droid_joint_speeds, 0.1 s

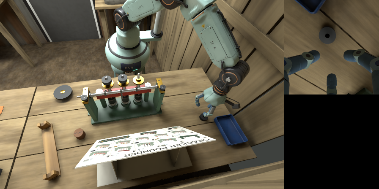R joints -31 41 77 -6 54 114, 493 307 97, 0 1 -100, 17 -98 -1, 46, tips 0 -31 147, 27 16 147, -27 16 147. Torso joints 238. Base. Camera 754 -89 685, -55 14 -82, 19 98 4

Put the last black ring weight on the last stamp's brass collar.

[-0.05, 0.43, -0.40, -0.02, 0.01, 0.07, 0.57, 0.000, 0.000, 0.000, 0.000, 0.000, 0.000, 0.000, 0.000, 0.000, 0.000, 0.000, 0.000, 0.00]
